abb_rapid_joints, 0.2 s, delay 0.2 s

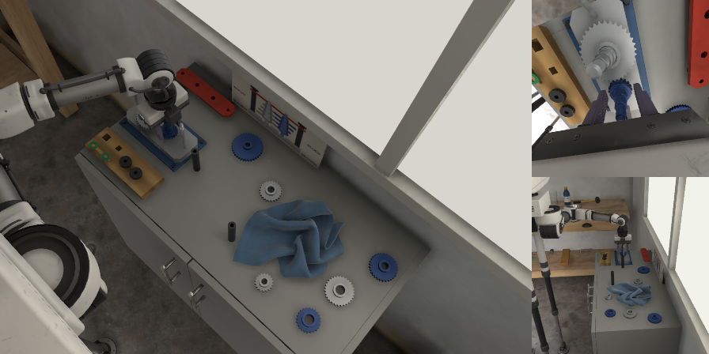R joints -87 85 95 110 -84 -86 71, 638 247 66, 1 0 -100, 100 -7 1, 46. Torso joints 664. Base. Camera 292 -294 1081, 37 25 -90, 67 -73 7
MoveAbsJ [-87.5,85.3,95.0,110.3,-83.7,-86.2,70.7], vmax, fine, tool0;
g_MoveTo 45.9;
Set_torso [664.2];
Set_base [0.0,0.0,0.0];

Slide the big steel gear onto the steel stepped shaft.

MoveAbsJ [-87.5,86.0,93.9,110.7,-84.7,-87.1,70.4], vmax, fine, tool0;
g_MoveTo 46.1;
